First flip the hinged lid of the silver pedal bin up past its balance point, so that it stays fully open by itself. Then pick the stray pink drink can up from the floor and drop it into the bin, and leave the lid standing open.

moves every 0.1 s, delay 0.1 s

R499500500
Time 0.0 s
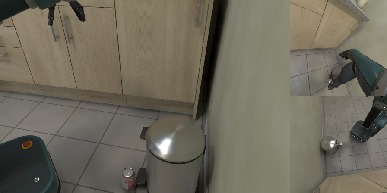C535 R423565473500600500585501553096t515488623i521606624m504606625r487607622l472604602e457515398

Rt507504501i500503499m500501500
Rt537527501i501509496m500509499r500504499
Rt558557487i503525486m500522495r499513495l497504497
Rt550582467i505530479m500539482r497528485l494509493
Rt510588453i505530475m500535479r496531480l490516486
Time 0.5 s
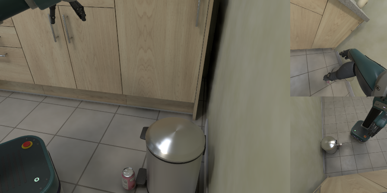C535 R423566473499600500585501553082t565525619i523621617m504622623r487615619l471605602e457515398

Rt486562464i503516485r496521484l491516485
Rm501509491r498511489l493513487
Rt488510495i500503496m501503497l497505494
Rt492505498m500502498l499503496
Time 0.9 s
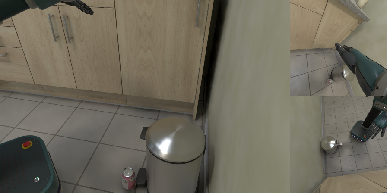C535 R423566473499600500585501553032t562600576i527643599m504652603r483643599l461622587e457515398

R500502501500501500500t495503499
R505510501500504500500i500501499
R514523501500509501500i500501499
R523539501500514501500e505516500
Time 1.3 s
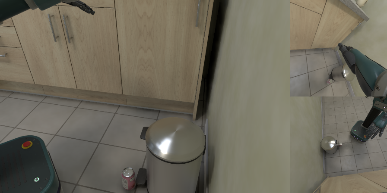C535 R426570474499600500588501547029t556604575i526642600m504653602r483644597l460623585e457518398

R531555498500519501500i500501498e506522500
R536568492500523500500e507529500
R539579483500524498500t500500499e507535499
R539585473500524495500i500501499e507537496
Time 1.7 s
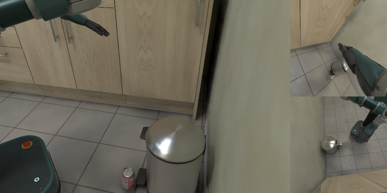C535 R439594471498600500598502522028t556604575i526640601m504653602r483644597l460623585e460530398

R537587464500523493500i500501499e505537496
R532584457500520492500
R526576454500517492500i501502498e501536495
R520566453499513492500i501503497e500528496
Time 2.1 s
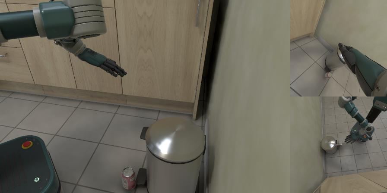C535 R454631454507600498599493490029t556604574i526641600m504653602r483644597l460623585e462546395

R515552458499509492500e499524497
R510538466500506494500i500501498e499519496
R505523478500504496500e499513497
R502510490e499506500
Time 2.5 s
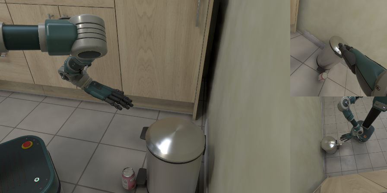C535 R461652437516599497596483477030t556604574i527643597m504653602r483644597l460623585e461554394

R500502497
hold
hold
hold
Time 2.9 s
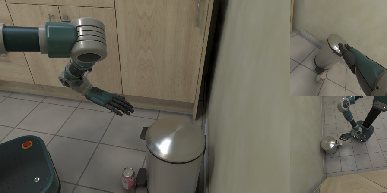C535 R461653436517599496596483477030t556604574i527643597m504653602r483644597l460623585e461554394

hold
R499499501
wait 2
R499499500
R499501500
R499507500e500509500
R499515500e500517500
R499521500e500523500
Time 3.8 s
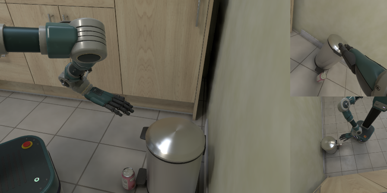C535 R461656436517599496596483477030t556604574i527643597m504653602r483644597l460623585e461558394

R500525500e499526500
R500527500e499526501
R499525500e499524501
R499520500e500521500
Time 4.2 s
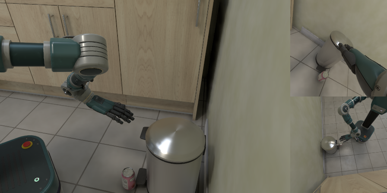C535 R461667436517599496596483477030t556604574i527643597m504653602r483644597l460623585e461569394

R499519500e500521500
R500520500e500522500
R500522500e500523500
R500519500e500521499
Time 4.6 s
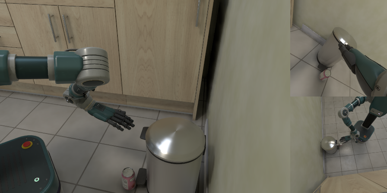C535 R461677436517599496596483477030t556604574i527643597m504653602r483644597l460623585e461578394

R499513500e501515499
Re501508499
hold
hold
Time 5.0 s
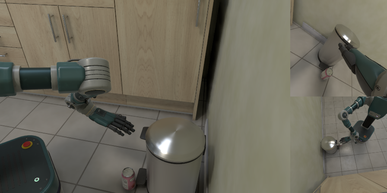C535 R461680436517599496596483477030t556604574i527643597m504653602r483644597l460623585e462582394

hold
hold
R505506499
R510513498
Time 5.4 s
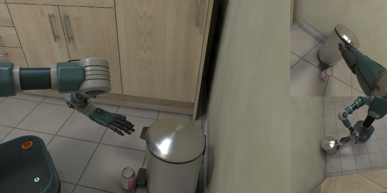C535 R462681436517599496596483477030t556604574i527643597m504653602r483644597l460623585e461582394

R516517496
R519516496
R518506496e502506488
R515495496e504503482
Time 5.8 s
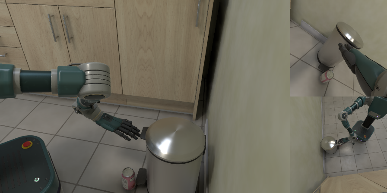C535 R470687434517599496596483477030t556604574i527643597m504653602r483644597l460623585e462585391

R510485497e505494484
R504478498e505486489
R504469499m501500500
R507463499
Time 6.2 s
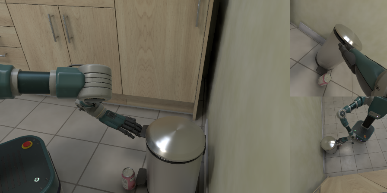C535 R472678433516599496596483477029t556604574i527643597m504651604r483644597l460623585e464580385

R512457498500501501500
R518453496500501503500m501503497
R521451495500500503500
R523451494500500503500m500504496
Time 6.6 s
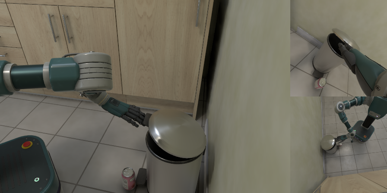C535 R479659432514599497596486476029t556604574i527643597m505651604r483644597l460623585e466566376

R526453494501500503500m500504496
R529456493501500503500m499504496
R532458492500500503500
R534460492500500503500m499502498
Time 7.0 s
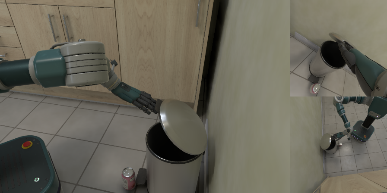C535 R491640429508600498597491476030t556604574i527643597m505654601r483644597l460623585e465555363

R537463491501500503500m499500499
R539466490501500503500
R542470489501500503500m500502497
R544474490501500503500m500503496
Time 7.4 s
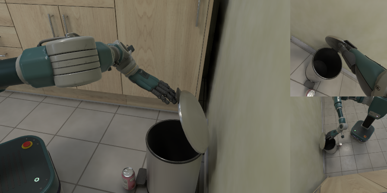C535 R510625424502600499597498476030t556604574i527643597m504653602r483644597l460623585e463550355

R546479489e499496499
R545484489500500501500
R539489491
R531494493
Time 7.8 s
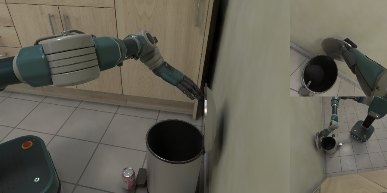C535 R529619420500600499597500476031t556604574i527643597m504655600r483644597l460623585e463549356

R522497495
R515498496m500500501
R508498498m500499502
Rm500498503
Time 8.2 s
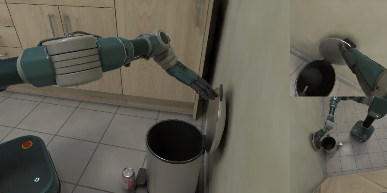C535 R535619418500600499597500476031t556604574i527643597m504655600r483644597l460623585e463550358

R499499500500500500500
hold
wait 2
Rt510493505i499495506m500497503
Rt522468521i497488513m500488511r501495506l500498502
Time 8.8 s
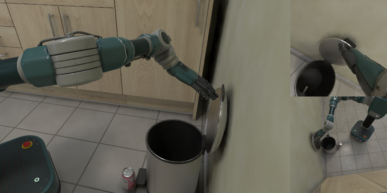C535 R535619418500600499597500476030t556603574i527643597m504654602r483644597l460623585e463550358

Rt513438538i495473522m500473518r502484514l503495506
Rt480415545i496473519m500462518r503477517l507489511
Rt442414529i497480512m500469512r503476515l509487512
Rt450443512i499486506m500481505r503483509l508486511
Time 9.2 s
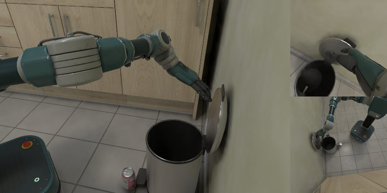C535 R535619418500600499597500476071t563532619i522616620m504620623r485625613l465616593e463550358

Rt466470499m500491502r502485506l505491507
Rt486489497
Rt493496499i500499501
R495499501
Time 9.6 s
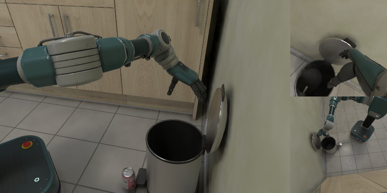C535 R535619418500600499597500476096t515488623i521606624m504606626r488607621l471604602e463550358

R487499503
R476500506500501500500
R465503508500502500500
R457508508500504500500
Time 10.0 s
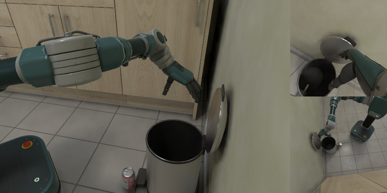C535 R527619420500600500597500475096t515488623i521606624m504606626r488607621l472604602e463549356

R453515507500505500500
R454522505500507500500
R458530503500508500500e502505507
R461535501500509501500
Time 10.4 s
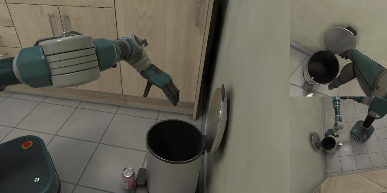C535 R508626423501600500594499467096t515488623i521606624m504606626r488607621l472604602e463550356

R462536500500509501500
R463537500500510501500
R463538500500510500500
R465539500500509500500
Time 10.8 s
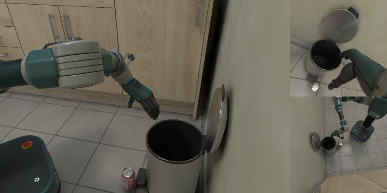C535 R492642423500600500589500454096t515488623i521606624m504606626r488607621l472604602e465557362

R467540500500509500500
R471543499500509501500
R475545499500508501500
R479547499500507500500
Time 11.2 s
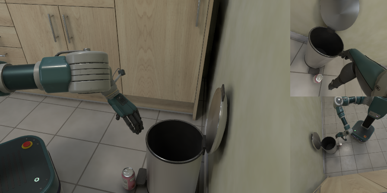C535 R479661422500600500582500442096t515488623i521606624m504606626r488607621l472604602e466568371

R483549499500506500500
R488550498500505500500e496540509
R493550498500504500500e493543508
R497551498500503500500e492537509
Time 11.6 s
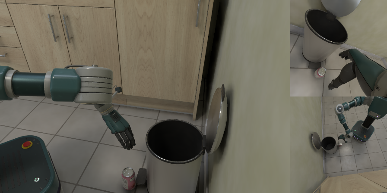C535 R472685421500600499576500435096t515488623i521606624m504606626r488607621l472604602e464585376

R502551498501502500500
R504549498501502500500
R506546498
R505538498500501499500
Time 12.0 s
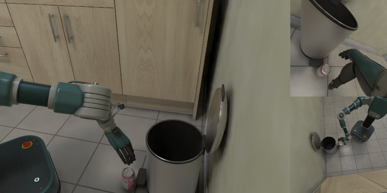C535 R473704421499600500574501433096t515488623i521606624m504606626r488607621l472604602e460599381

R504527499
R502516499
R501506499
hold
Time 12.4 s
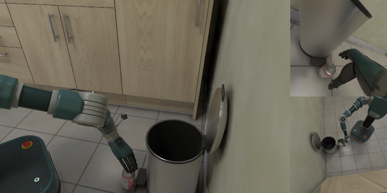C535 R475715420500600500574500432096t515488623i521606624m504606626r488607621l472604602e457605384

hold
hold
R501508499t500507501i500495501m500495499r500494501l500497502
R503518497
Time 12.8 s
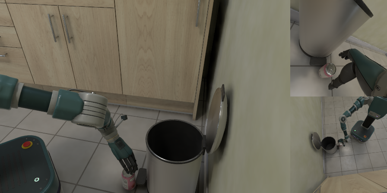C535 R475716420500600500574500432096t515490623i521604625m504605626r488606621l472604603e457606384

R503530496500501500500i500495501m500496500r500494500l500497502
R503538497t500504501i500497501r500494500l500495503
R502540498t500512502i500493502m500496501r500494500l500494503
R501536500500500500500t500505500i500495500m500494500r500497500l500497501
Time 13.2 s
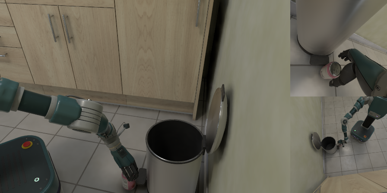C535 R477733418500600500573500432082t515501626i521596627m504599626r488596622l472597606e449617388

R499529500t500508499i500492499m500490500r500494500l501495502
R499521500t500506499i500494499m500489500r500489500l501492503e479522505
R500511500t500510500i500491500m500488500r500488500l500488502
Rt500511500i500489500m500488500r500488500l499488501
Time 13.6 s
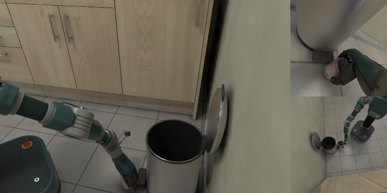C535 R476741419499600500573500432065t515508625i521588626m504587626r488586622l473587610e441626391

Rt500498500i500490500m500489500r500495500
Rt501500500i500502500m500499500l500501499
Rt501512499i500499500m500499499
R499499500t501525498i500495500m500498499
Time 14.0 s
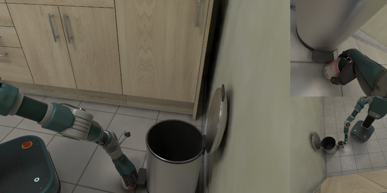C535 R477741419500600500573500432062t515508625i521585626m504584626r488581622l472582609e441626391

Rt501528496i499488499m500494499
R501497499t501524497m500491499
R501490499t501525496i499484498m500488498r500497500l500498500
R501480500
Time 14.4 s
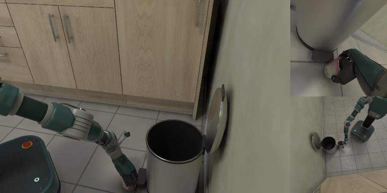C535 R477740418500600500573500432059t515511625i521585626m504586626r488581622l473582609e442625390

R501466501
R501455500
R501449500500499500500
R500447500r500496499
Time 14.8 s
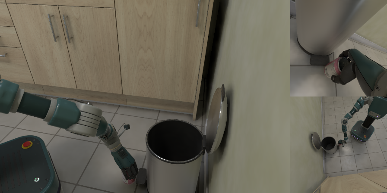C535 R477723418500600500573500432059t515511625i521584626m504585626r488579622l473581609e453612383

R501445500
R502443500499499500500
R502442500t500526495r500499500
R501443501500499501500
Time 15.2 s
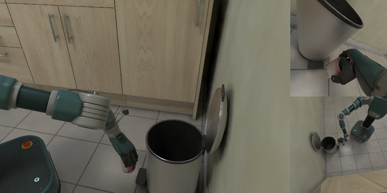C535 R478699418501600500574499433059t515511625i521584626m504585626r487578621l473581609e462596375

R502443501
R502443500500499500500
R502443500
R502443500499499500500
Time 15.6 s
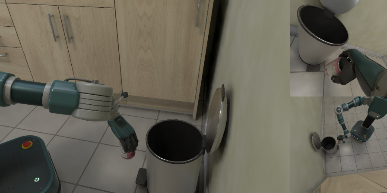C535 R479675419500600500575500434059t515511624i521584626m504585626r487578621l473581609e465582367

R504443500499498500500
R507444500
R517448499500499500500
R527454499
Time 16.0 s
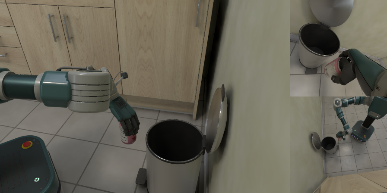C535 R483652418500600500576500435059t515511624i521584626m504585626r487578621l473581609e466569360

R539464498500499500500
R547474499e499486497
R552485498500499500500
R553494498
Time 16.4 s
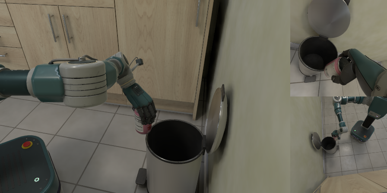C535 R502641418499600500577500436059t515511624i521584626m504585626r487578621l473581609e465563358

R553504498500499499500
R549512499
R540524499
R530534499
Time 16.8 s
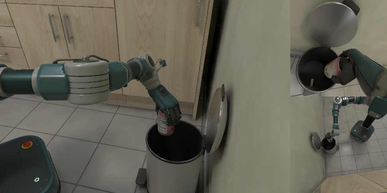C535 R525648416499600500578501437059t515511624i521584626m504585626r487578621l473581609e466568364

R518542499
R508545500
R501546501
R499546501
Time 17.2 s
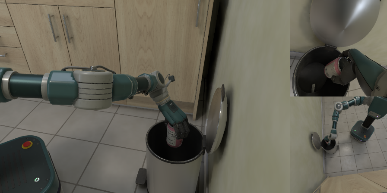C535 R529665416500600500578500437059t515511624i521584626m504585626r487578621l473581609e466579372

R499545501
R499542500t499526496i500486499m501489498r500498500
R498533500
R498523500
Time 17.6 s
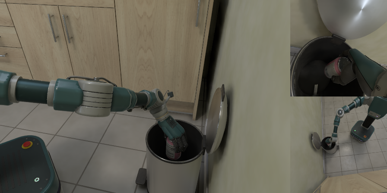C535 R528684416500600500578500437059t513511624i521584626m504585626r487578622l473581609e463590378

R499511500
hold
Rt502526496
hold
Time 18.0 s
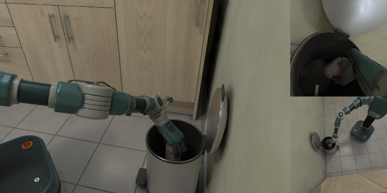C535 R528687416500600500578500437059t513511624i521584626m504585626r487578622l473581609e462593380

hold
hold
Rt501514499i499493500m500495499r500499500
R499496500t499500500i500499500m500499500r500501500
R499495500t500499500i500501500m500501500l500501500
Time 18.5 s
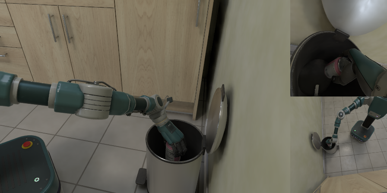C535 R528687416500600500578500437060t514510624i521584626m504585626r487578622l473581609e462593379

R500494500t500499500i500502500m500502500r500502500l500502500
R499494500t500499500i500503500m500503500r500503500l500503500
R499494500t500494500i500506500m500505500r500509500l500508500
R499488500t501490500i500510500m500510500r500515500l501510499
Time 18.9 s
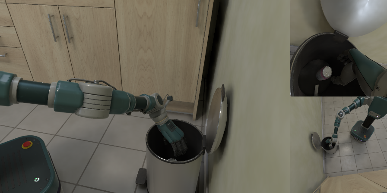C535 R528685416500600500578500437064t513508624i521587626m504588626r487581622l472583609e463591379

R499480500t501486500i500514500m500514500r500516500l501512497
R500467499t501484499i500514499m500515500r501515500l500513494
R499457500i500509498
R498450500r500508500l499507496
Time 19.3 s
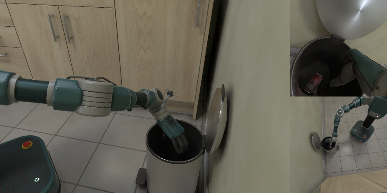C535 R528672416501600500578499437096t514489623i521603625m504605626r488602622l473599605e465583373

R496447501r500505500l499506497
R490448502
R482451504e502470486
R475456505
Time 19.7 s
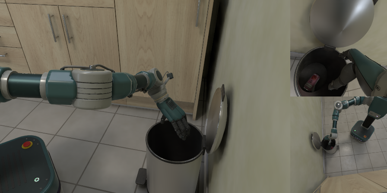C535 R526652417501600500578500437096t515488623i521602625m504606626r488607622l472604602e466570366

R471463506
R475473506
R483482504
R491492502
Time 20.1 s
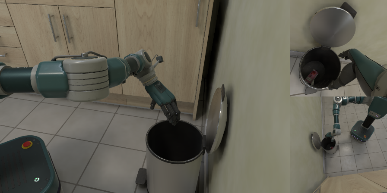C535 R515638419501600500578499437096t515488623i521602625m504606626r488607622l472605602e466563362

hold
hold
hold
R499499501
